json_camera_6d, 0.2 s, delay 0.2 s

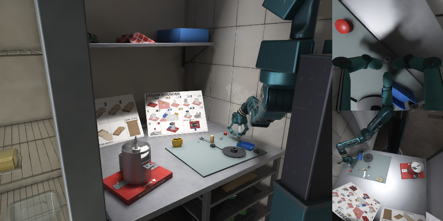R 451 164 1408, 1 96 29, 75 19 -63, 21, tips 0 -19 136, 16 9 136, -16 9 136. Base. Camera 601, -1 -96 -29
{"arm": {"position": [0.451, 0.164, 1.408], "rotation": [0.657, -0.223, 0.720, 0.754, 0.186, -0.630], "gripper": 0.021, "thumb": [0.000, -0.019, 0.136], "index": [0.016, 0.009, 0.136], "middle": [-0.016, 0.009, 0.136]}, "base": [0.000, 0.000, 0.000]}

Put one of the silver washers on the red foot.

{"arm": {"position": [0.451, 0.189, 1.416], "rotation": [0.664, -0.221, 0.714, 0.747, 0.189, -0.637], "gripper": 0.021, "thumb": [0.000, -0.019, 0.137], "index": [0.016, 0.010, 0.136], "middle": [-0.017, 0.010, 0.137]}, "base": [0.000, 0.000, 0.000]}
